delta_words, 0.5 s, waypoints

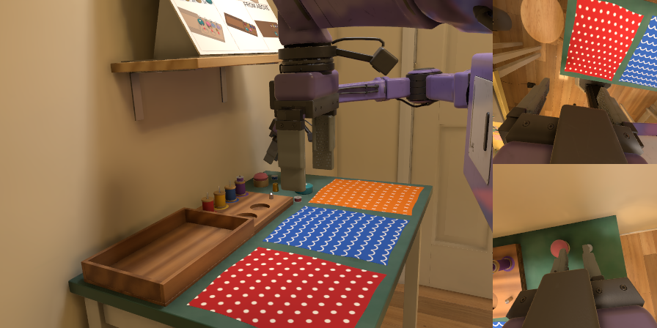R 62 293 1232, -44 87 25, 49 0 87, 30. L 73 141 514, 0 100 0, 49 0 87, 94. Base. Camera 373, -1 24 97, 100 5 0

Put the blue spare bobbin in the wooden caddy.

R right 12 down 41 away 30 tipaway 0 L right 0 B500500500
